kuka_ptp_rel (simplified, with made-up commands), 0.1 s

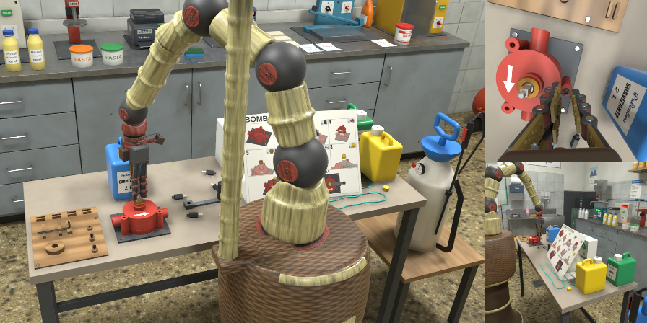R joints -35 20 39 89 0 32 -71, 480 319 84, 0 0 -100, 96 28 0, 16. Torso joints 295. Base. Camera -930 528 1012, 81 -32 -50, -33 -94 6

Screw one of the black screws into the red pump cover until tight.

PTP_REL {A1 0.05, A2 0.18, A3 -0.11, A4 -0.19, A5 0.28, A6 0.12, A7 -12.73}
